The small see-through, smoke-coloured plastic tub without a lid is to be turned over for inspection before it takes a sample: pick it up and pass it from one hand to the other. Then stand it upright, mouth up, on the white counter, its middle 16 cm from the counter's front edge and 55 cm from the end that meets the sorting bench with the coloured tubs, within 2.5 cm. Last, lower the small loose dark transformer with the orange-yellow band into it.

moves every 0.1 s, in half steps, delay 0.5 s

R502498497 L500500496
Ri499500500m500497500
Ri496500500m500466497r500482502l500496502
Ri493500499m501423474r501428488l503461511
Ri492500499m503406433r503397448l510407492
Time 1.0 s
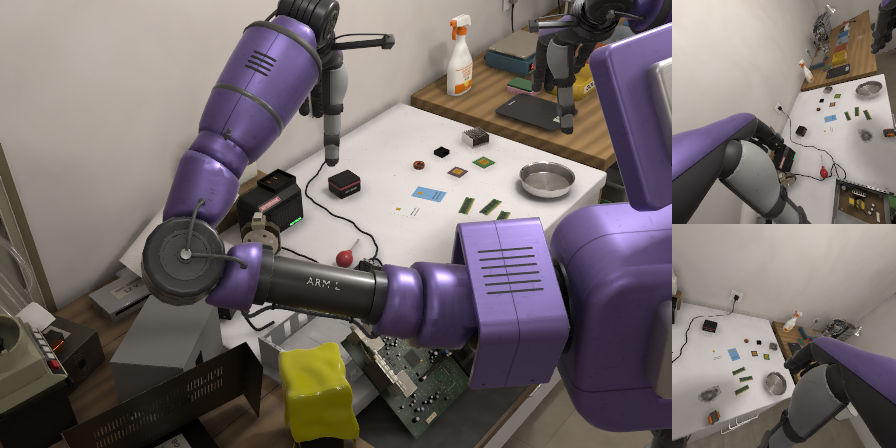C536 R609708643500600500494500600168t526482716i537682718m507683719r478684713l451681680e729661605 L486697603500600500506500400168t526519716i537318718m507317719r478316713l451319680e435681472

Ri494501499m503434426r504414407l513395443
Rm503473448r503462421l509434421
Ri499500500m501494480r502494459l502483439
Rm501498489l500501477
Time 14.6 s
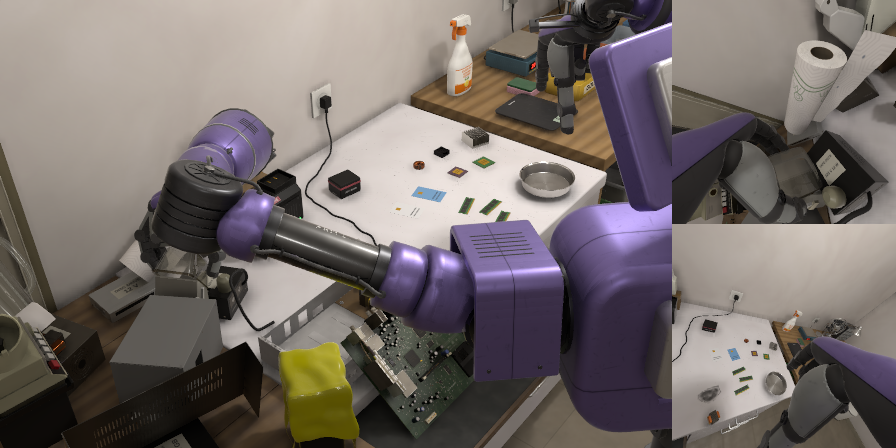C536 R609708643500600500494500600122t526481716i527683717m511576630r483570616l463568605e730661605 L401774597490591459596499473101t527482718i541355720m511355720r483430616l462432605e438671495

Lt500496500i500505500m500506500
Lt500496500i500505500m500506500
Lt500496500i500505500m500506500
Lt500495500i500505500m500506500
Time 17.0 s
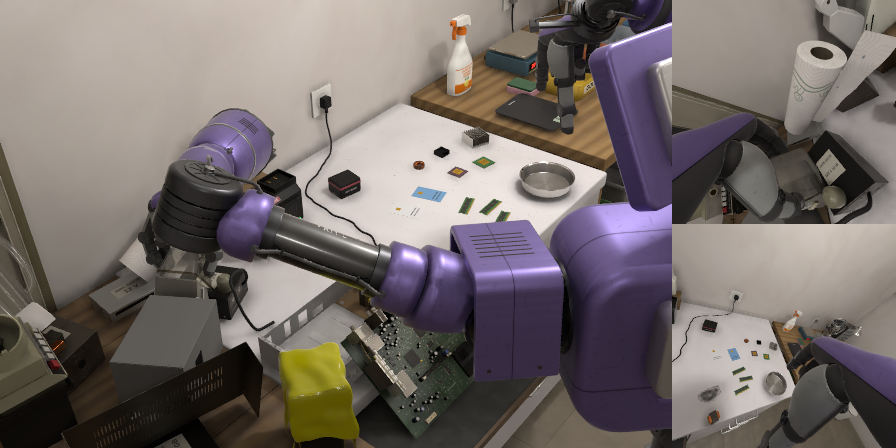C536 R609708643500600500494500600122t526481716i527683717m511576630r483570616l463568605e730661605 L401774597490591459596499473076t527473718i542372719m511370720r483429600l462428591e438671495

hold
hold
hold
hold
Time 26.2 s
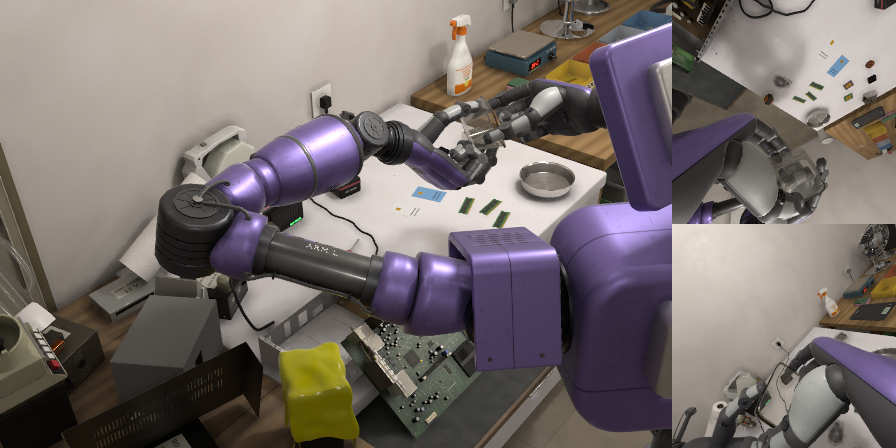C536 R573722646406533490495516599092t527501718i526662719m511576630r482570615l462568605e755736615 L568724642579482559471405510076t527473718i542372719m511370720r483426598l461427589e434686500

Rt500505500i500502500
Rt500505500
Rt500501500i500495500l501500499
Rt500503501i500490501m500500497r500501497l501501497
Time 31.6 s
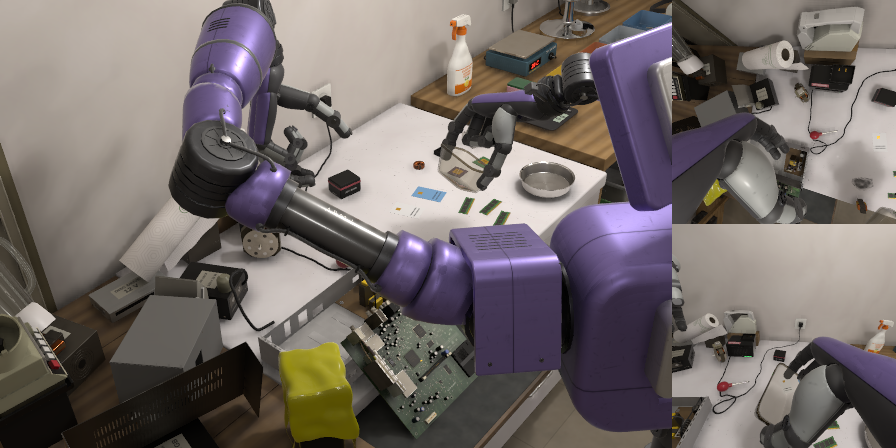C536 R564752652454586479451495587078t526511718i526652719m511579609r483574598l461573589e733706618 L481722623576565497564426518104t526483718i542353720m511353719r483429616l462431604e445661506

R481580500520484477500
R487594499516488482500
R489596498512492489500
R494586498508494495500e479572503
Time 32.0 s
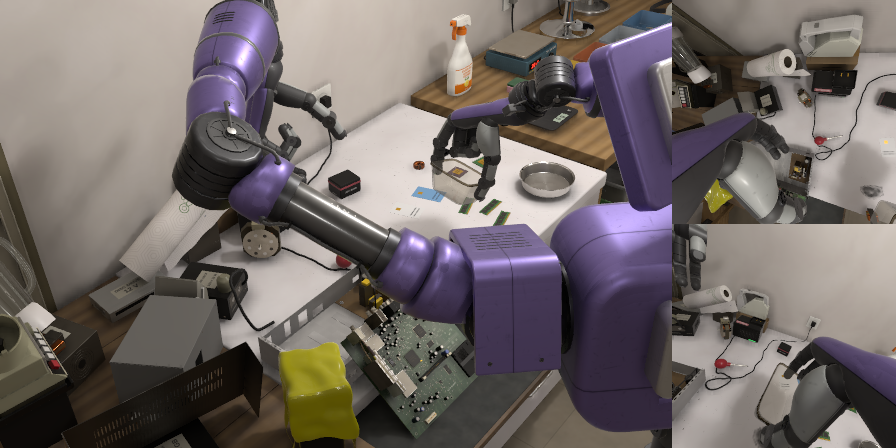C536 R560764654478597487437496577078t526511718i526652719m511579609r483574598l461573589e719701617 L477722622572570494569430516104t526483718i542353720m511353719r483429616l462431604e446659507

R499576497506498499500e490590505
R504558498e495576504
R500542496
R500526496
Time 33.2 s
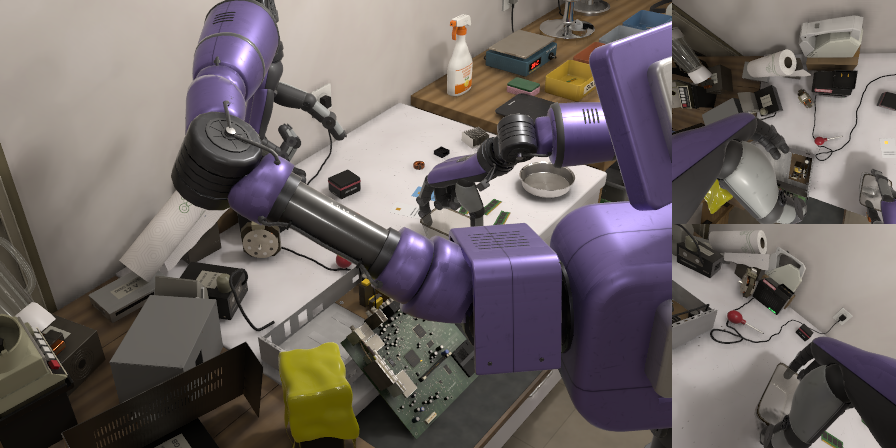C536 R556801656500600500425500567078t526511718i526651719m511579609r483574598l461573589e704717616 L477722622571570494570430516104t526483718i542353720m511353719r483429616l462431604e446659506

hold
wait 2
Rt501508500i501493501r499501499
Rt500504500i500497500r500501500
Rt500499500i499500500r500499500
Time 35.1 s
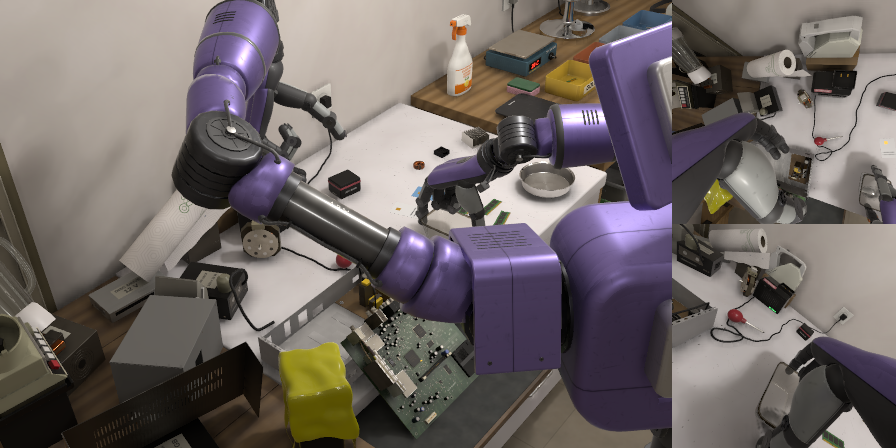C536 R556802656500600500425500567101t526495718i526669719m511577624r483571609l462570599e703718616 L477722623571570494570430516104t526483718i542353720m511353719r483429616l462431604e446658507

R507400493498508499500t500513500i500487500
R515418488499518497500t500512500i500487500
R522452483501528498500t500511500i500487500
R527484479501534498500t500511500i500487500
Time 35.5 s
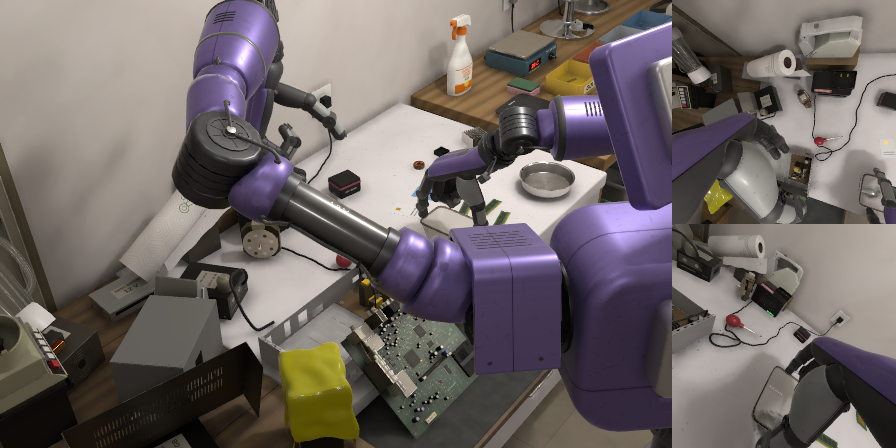C536 R556794657500600500425499567100t526495718i526668719m511576629r483570615l462569602e704714616 L477722623571570494570430516104t526483718i542353720m511353719r483429616l462431604e446658507

R531500482499536497500t500511500i500487500
R531502482498536496500t500510500i500488500
R530502479498536496500t500510500i500488500
R528502478498536496500t500510500i500488500
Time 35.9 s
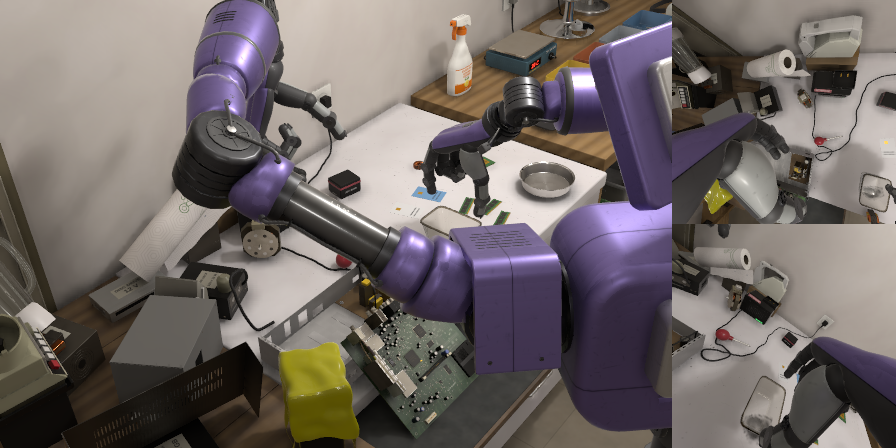C536 R559776655499600500432499574080t526509718i526653719m511576630r483570616l463568604e705703615 L477722623571570494570430516104t526483718i542353720m511353719r483429616l462431604e446658507

R529502481499536494500t500510500i500495500
R529502481497536493500t500510500i500495500
R529502481497536493500t500499500i500498500
R530502479497536493500t500501499i500493499m500500497r500500497l500500498e464510493
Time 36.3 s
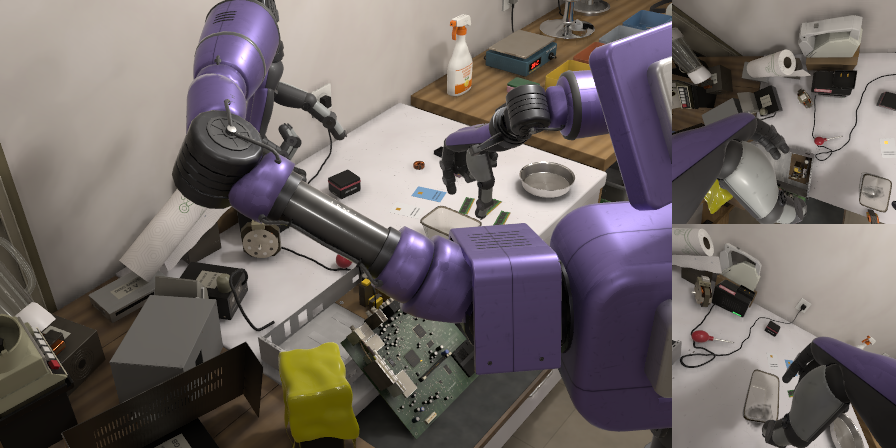C536 R565775652498600501455498589058t526522718i526637719m511576630r483570616l463568604e706697615 L477722623571570494570430516104t526483718i542353720m511353719r483429616l462431604e446658507

R530502479499536494500t500499500i500500501m500501500r499500500l500500501
R527502479499536494500t500506500i500497500m500501500r500500499l501500500
R529502481499538494500i500501500m500500502r500500502l501500502
R529502481499538494500r500500501
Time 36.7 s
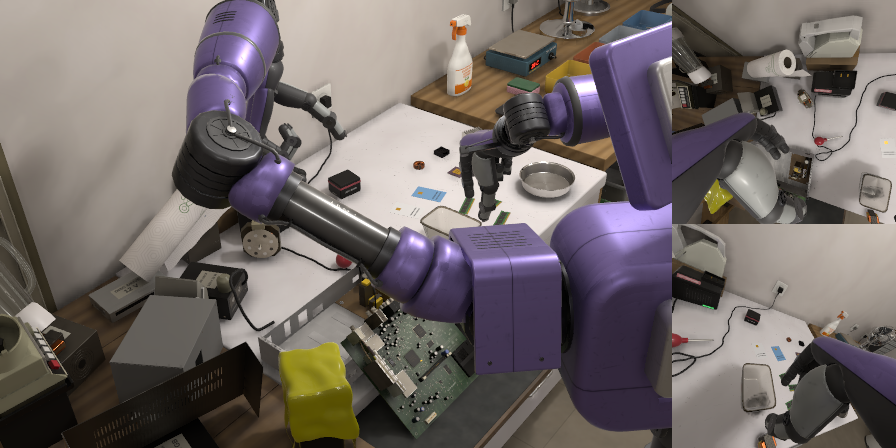C536 R571775648497600501481499598042t526534718i526628719m511576630r483570616l463568604e703694614 L477722623571570494570430516104t526483718i542353720m511353719r483429616l462431604e446658507

R529502481499536494500
R529510481497536493500
R529520481496536495500
R524542482498528496500
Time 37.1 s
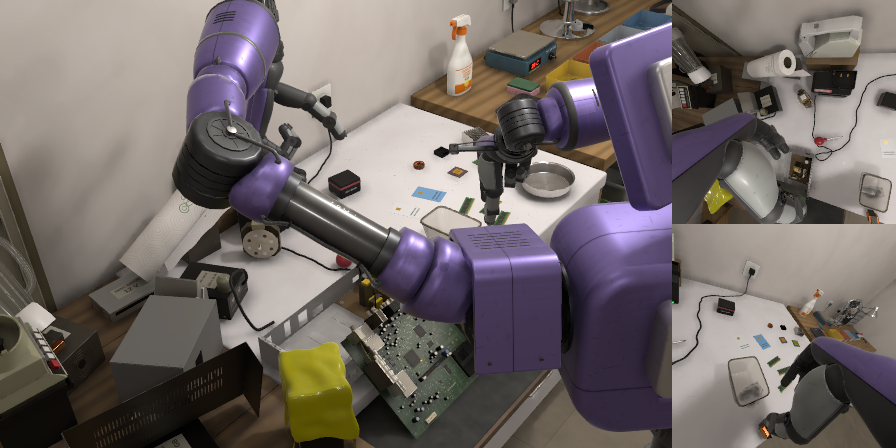C536 R578776645498600501509499600040t526535718i526626720m511576629r483570615l463568604e699693612 L477722623571570494570430516104t526483718i542353720m511353719r483429616l462431604e446658507

R515562488500518496500
R507566493499508494500
R500552496e491546504
R499528497
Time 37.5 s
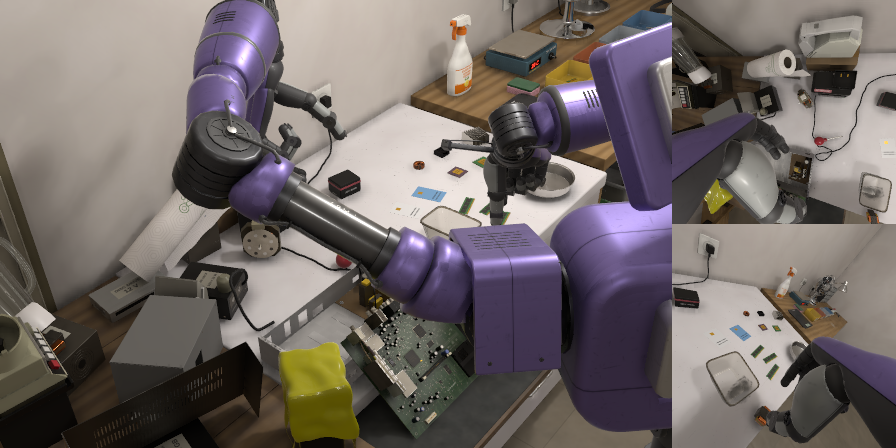C536 R584777641498600501536500593037t526538717i527626719m511576630r483570616l463568605e694694611 L477722623571570494570430516104t526483718i542353720m511353719r483429616l462431604e446658507

R502510497500500500500
hold
hold
R499502497
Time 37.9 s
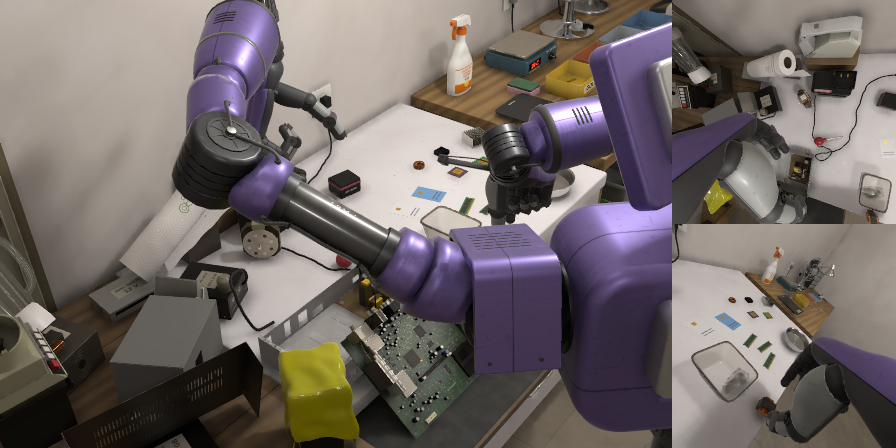C536 R587789640500600500546500589037t526538718i527626719m511576630r483570616l463568605e690700611 L477722623571570494570430516104t526483718i542353720m511353719r483429616l462431604e446658507

R499516497
R498532496500502500500
R498542496
R499544497
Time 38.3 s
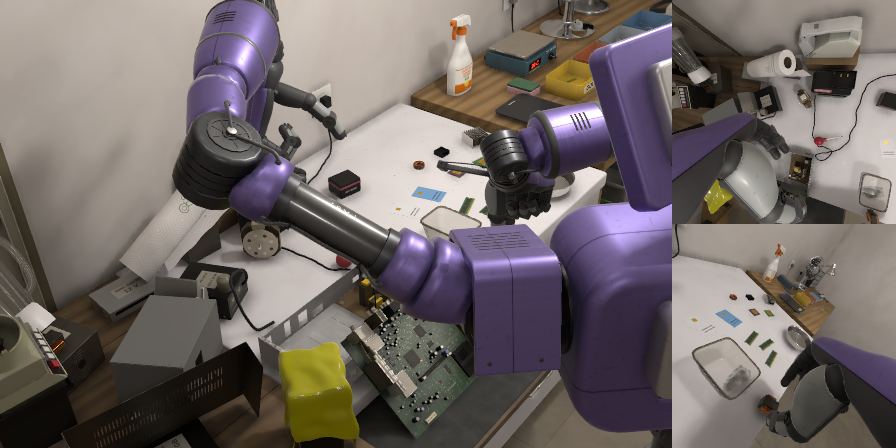C536 R587791639500600500546500589037t526538718i527626719m511576630r483570616l463568605e690703611 L477722623571570494570430516104t526483718i542353720m511353719r483429616l462431604e446659507

R501538498
R501530498e504548505
R500516496e504546505
Re501528503
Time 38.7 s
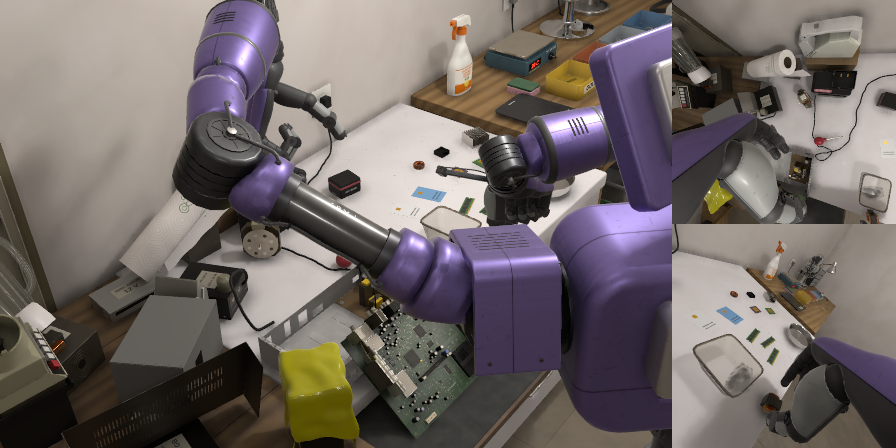C536 R587796639500600500547500588037t526538718i527626719m511576630r483570616l463568605e689705611 L477722623571570494570430516104t526483718i542353720m511353719r483429616l462431604e446659507

Le516486534
hold
hold
hold
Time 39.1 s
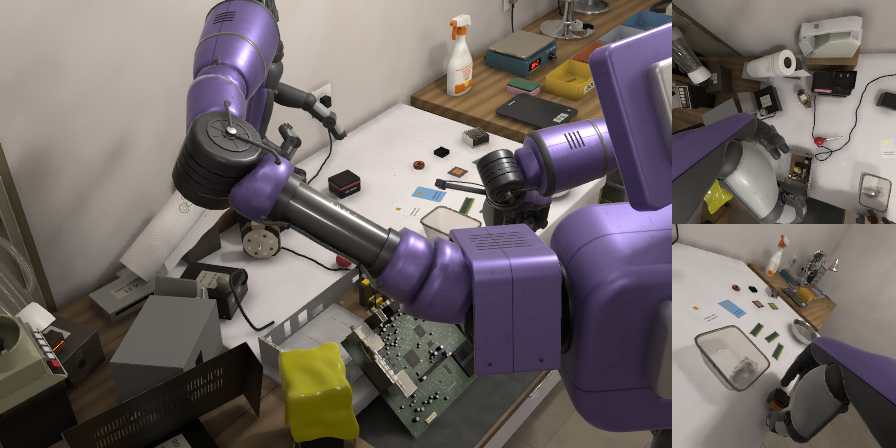C536 R587804639500600500547500588037t526538718i527626719m511576630r483570616l463568605e688711612 L477722623571570494570430516104t526483718i542353720m511353719r483429616l462431604e446659507

hold
R500498500
hold
R501498498
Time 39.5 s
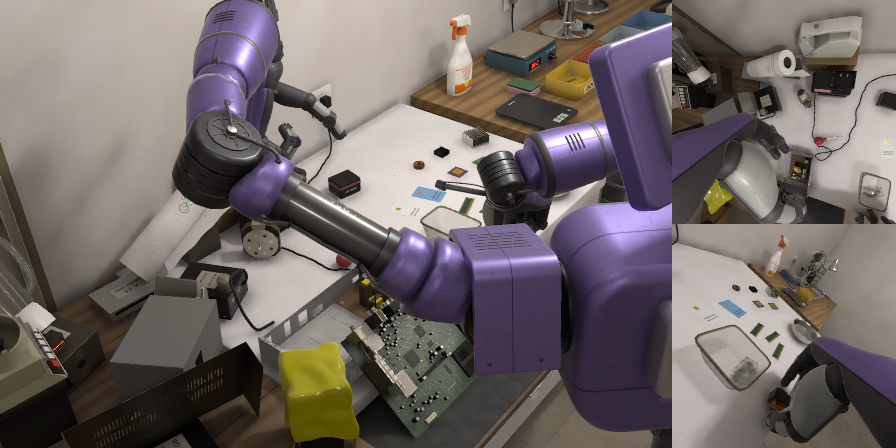C536 R587804639500600500547500588037t526538718i527626719m511576630r483570616l463568605e689713612 L477722623572570494570430516104t526483718i542353720m511353719r483429616l462431604e447658507

hold
hold
hold
Rt500508500i500496500
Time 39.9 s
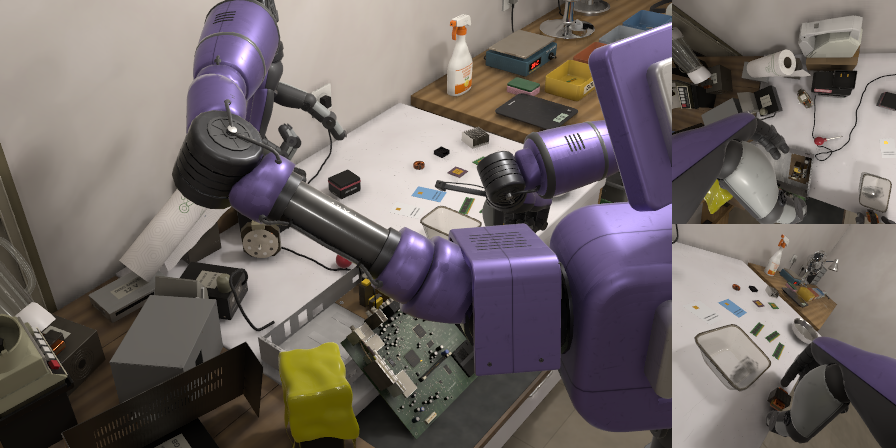C536 R587804640500600500547500588037t526538718i527626719m511576630r483570616l463568605e689713612 L477722623571570494570430516104t526483718i542353720m511353719r483429616l462431604e447658507

hold
Rt500507500
Rt500506500i500496500
Rt500505500
Rt500504500i499496500
Rt500499500i499496500
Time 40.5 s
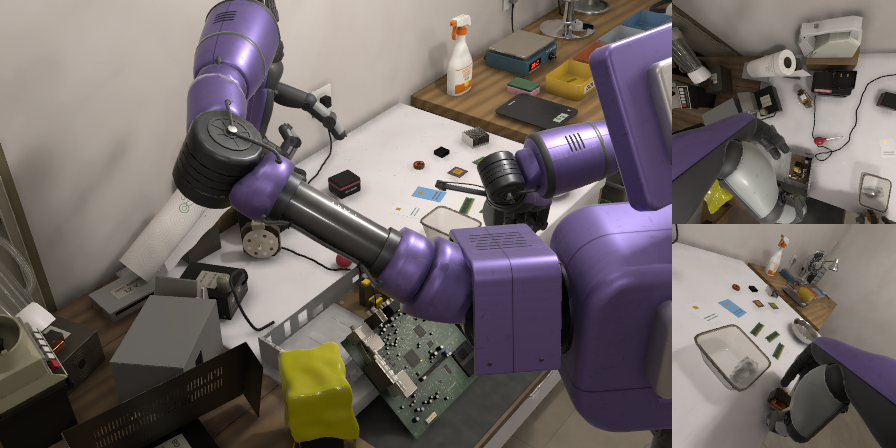C536 R587805640500600500547500588035t526539718i527626719m511576630r483570616l463568605e689713612 L477722623571570494570430516104t526483718i542353720m511353719r483429616l462431604e447658507

Ri500496500
Ri500495500
Ri500495500
Ri500495500
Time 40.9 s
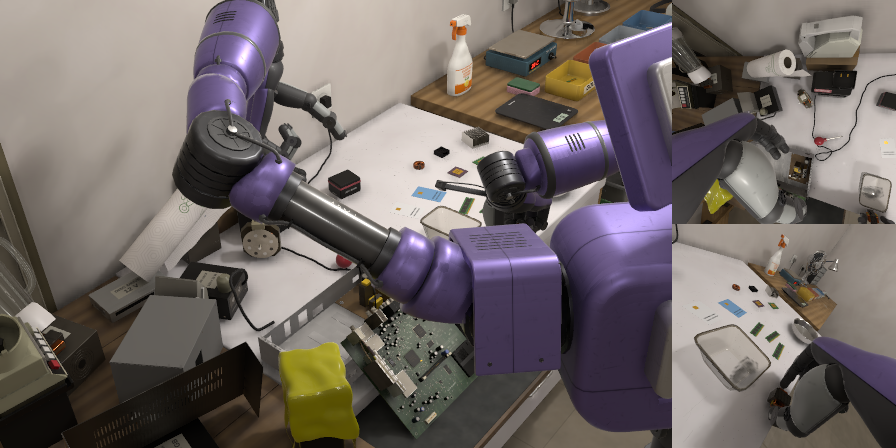C536 R587805640500600500547500588024t526548718i527621719m511576630r483570616l463568605e689713612 L477722623571570494570430516104t526483718i542353720m511353719r483429616l462431604e447658507

Ri500495500
Ri499499500
Rt500503499i500497499m499501499r500500498l500500499
Rt500507499i500494498m500500495r500500495l500500496
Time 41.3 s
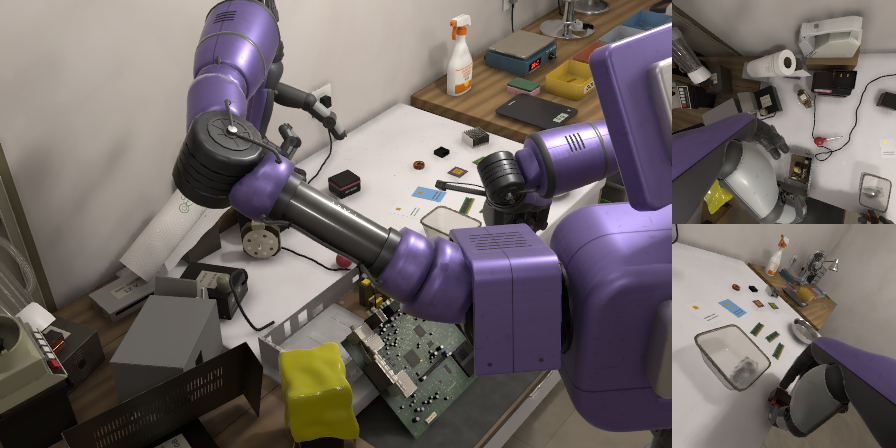C536 R587805640500600500547500588022t526548718i527617719m511576630r483570616l463568605e689713612 L477722623571570494570430516104t526483718i542353720m511353719r483429616l462431604e447658507

Rt501510498i501491497m500499494r500500495l501501495
Ri501492498m500500494r500500495l502501495
Rm500500494r500500495l502501496
Rm500500494r500501495l501501496
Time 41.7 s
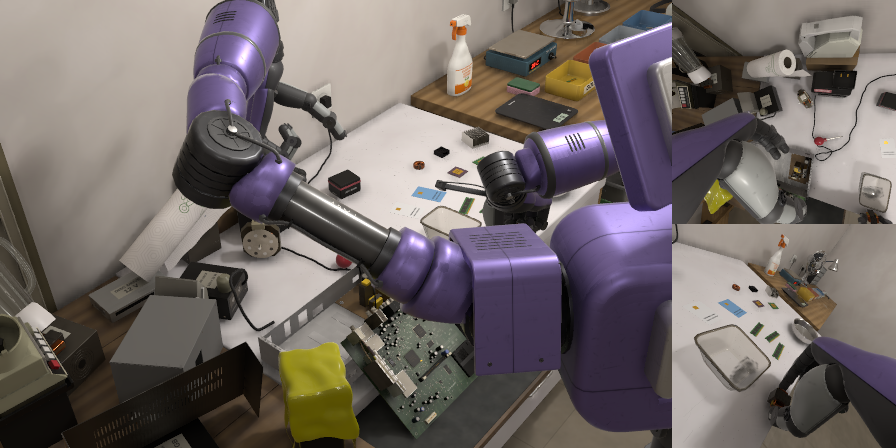C536 R587805640500600500547500588021t526547718i527613720m511576630r483570616l463568605e689713612 L477722623571570494570430516104t526483718i542353720m511353719r483429616l462431604e447658507

Rm500500495r500501495l500501496
Rm500500495r500501495l500501496
Rm500500495r499501495l500501496
Rm500500495r499501495l500501496
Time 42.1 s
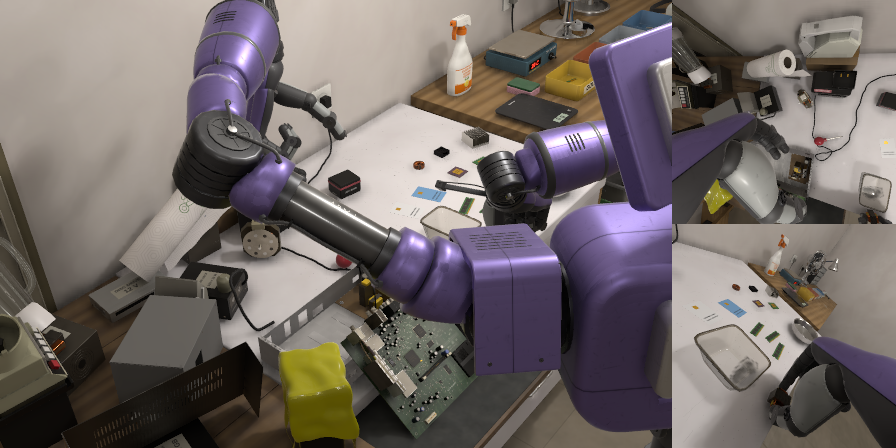C536 R587805640500600500547500588018t526550717i527611719m511576624r483570611l463569600e689713612 L477722623571570494570430516104t526483718i542353720m511353719r483429616l462431604e447658507

Rm500501496r499502496l500501497
R500496496
Rm500502498r500503498l500501498
hold
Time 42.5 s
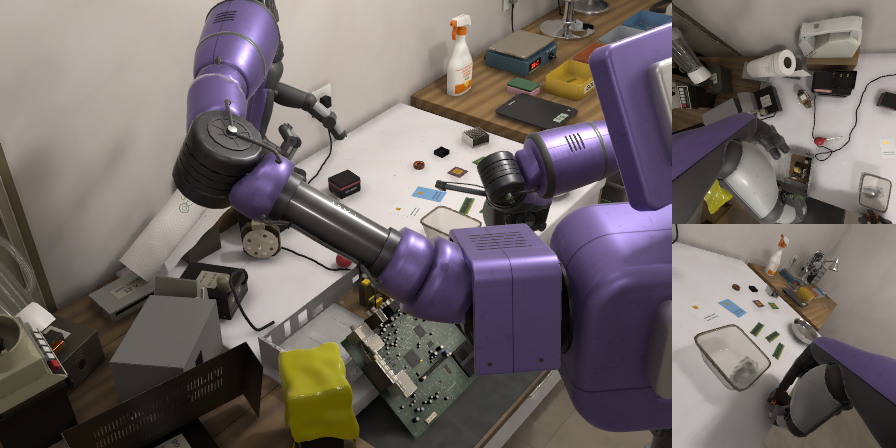C536 R587805640500600500547500588018t526550717i527611719m511576617r483571604l463571594e689713612 L477722623571570494570430516104t526483718i542353720m511353719r483429616l462431604e447658507

hold
R501480498r499502499
R501458498
R501432498
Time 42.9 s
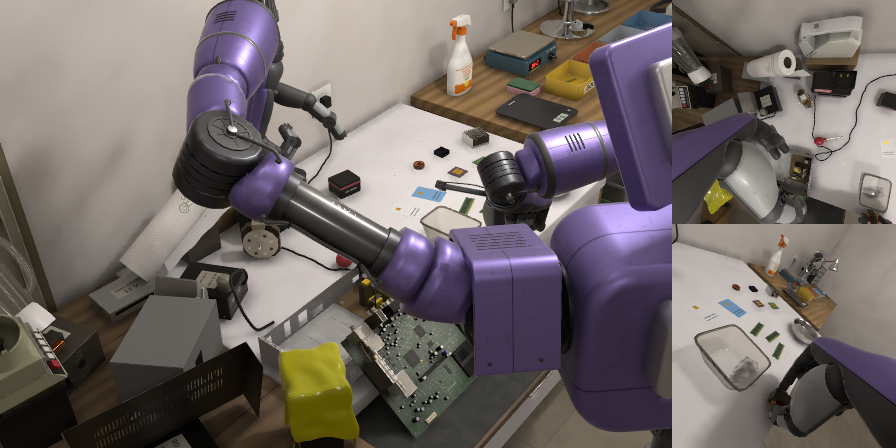C536 R587805640500600500547500588018t526550717i527611719m512577611r482572599l462572590e689713612 L477722623571570494570430516104t526483718i542353720m511353719r483429616l462431604e447658507

R500416496
R496406500498498499500
R489410502498492499500
R474434512500480500500e499480497
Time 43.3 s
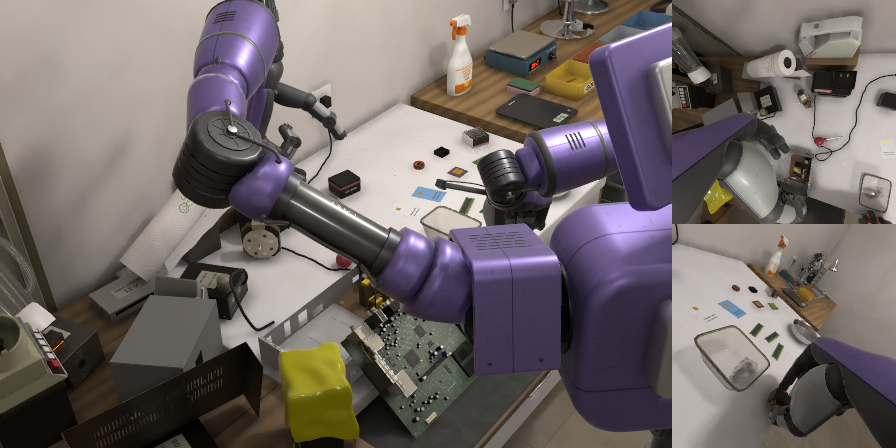C536 R587802640500600500547500588019t526550717i527611719m512579610r482575598l461573589e689712612 L477722623571570494570430516104t526483718i542353720m511353719r483429616l462431604e447658507

R459462519500468500500
R453488525500464500500
R452494526503464502500
R453498525502462504500
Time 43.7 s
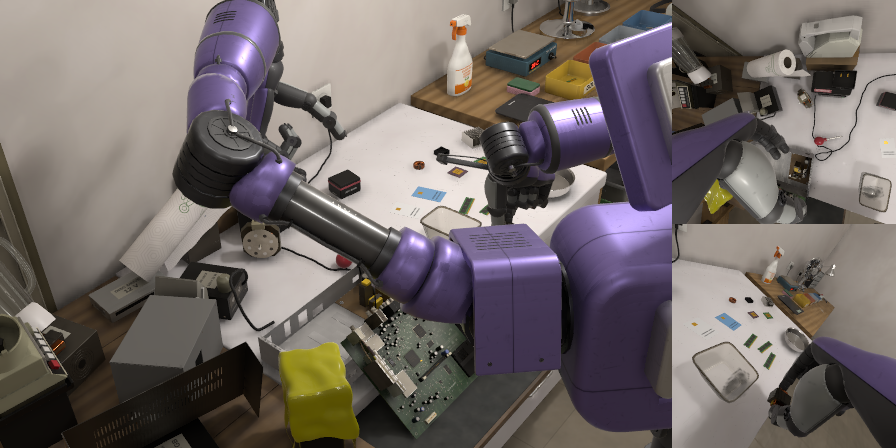C536 R586785640500600500546500589019t526550717i527611719m512579610r482575598l461573589e690703611 L477722623571570494570430516104t526483718i542353720m511353719r483429616l462431604e447658507

R453498525504462505500
R455500526503464507500
R455500526503464507500
R455498526503462507500
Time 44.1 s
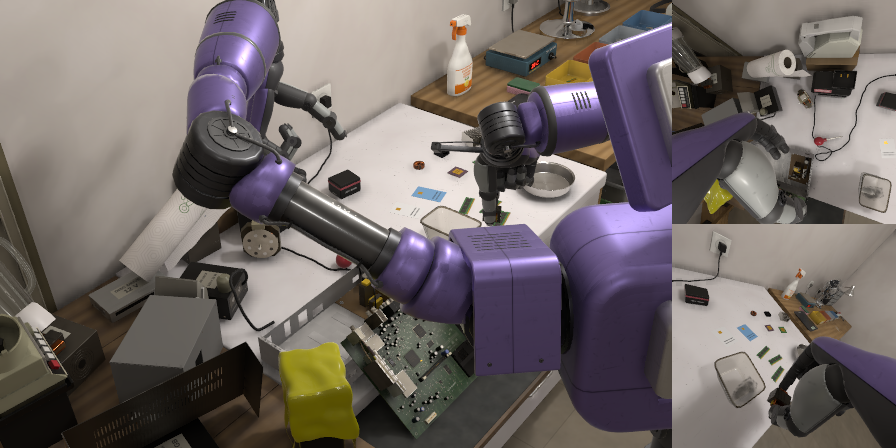C536 R578778645502600498525501597019t526550717i527611719m512579610r482575598l461573589e689697610 L477722623571570494570430516104t526483718i542353720m511353719r483429616l462431604e447658507

R455500526505464508500
R460510522505470508500
R468524517503476507500
R480532509503484507500
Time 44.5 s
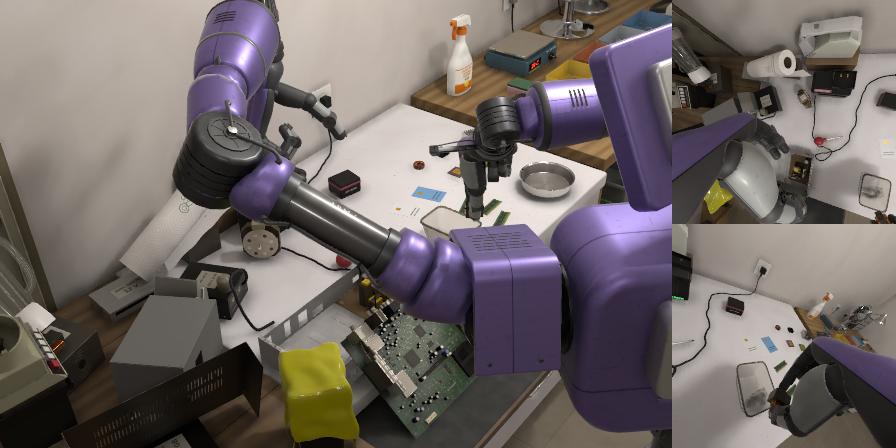C536 R568778650503600498497502600019t527550717i527611719m512579610r482575598l461573589e689697610 L477722623571570495570430516104t526483718i542353720m511353719r483429616l462431604e447658507

R493532503
R501520498
hold
hold
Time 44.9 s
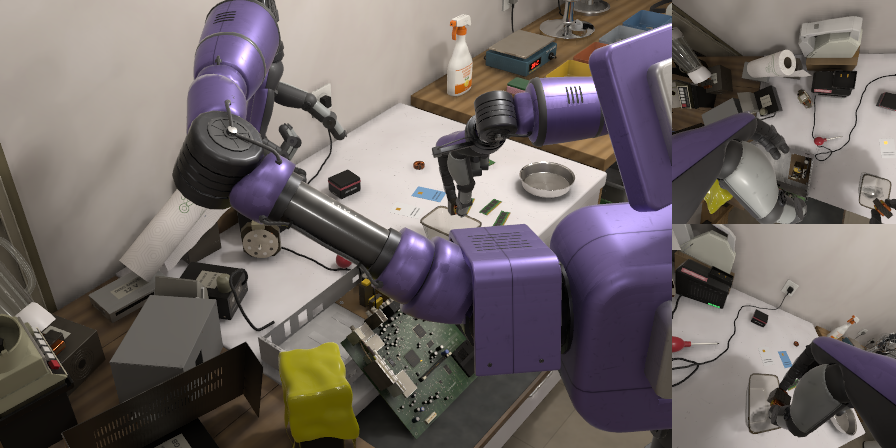C536 R559780655503600499472502596019t527550717i527611719m512579610r482575598l461573589e689699610 L477722623571570495570430516104t526483718i542353720m511353719r483429616l462431604e447658507

hold
hold
hold
R499516494
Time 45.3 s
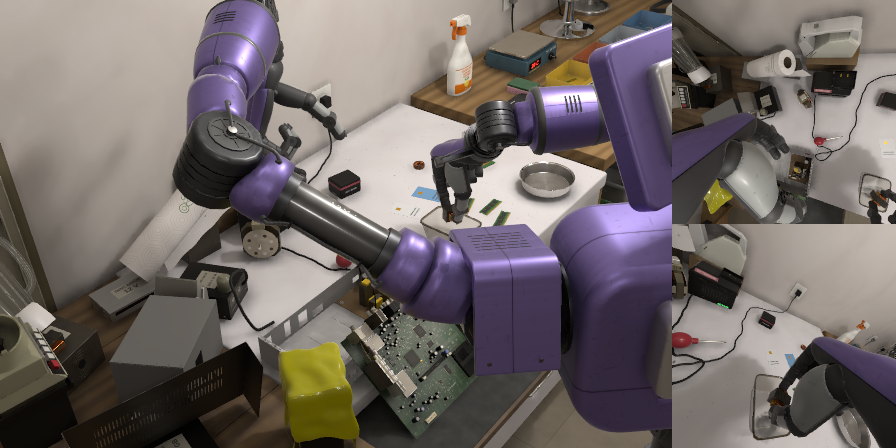C536 R557786657501600500467500595019t527550717i527611719m512579610r482575598l461573589e690703611 L477722623571570494570430516104t526483718i542353720m511353719r483429616l462431604e447658507

R499536494e493548503
R499552494e497572505
R499552497e495578504
R500550496e499564502
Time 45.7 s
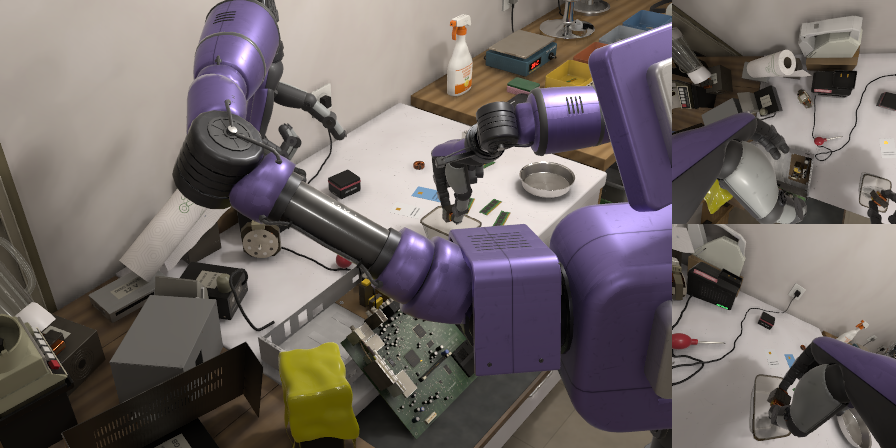C536 R557786657500600500468500595019t527550717i527611719m512579610r482575598l461573589e690704612 L477722623571570494570430516104t526483718i542353720m511353719r483429616l462431604e447658507

R499540497e500546500
R500530496
R499520497
R499510497
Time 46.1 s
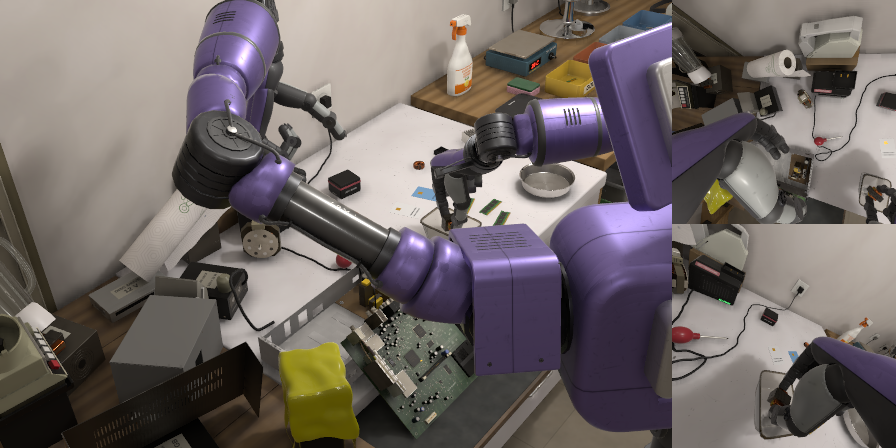C536 R556794656501600500468500595019t527550717i527611719m512579610r482575598l461573589e690710612 L477722623571570494570430516104t526483718i542353720m511353719r483429616l462431605e447658507

hold
R502496497
hold
R501498498t500506499i500494499
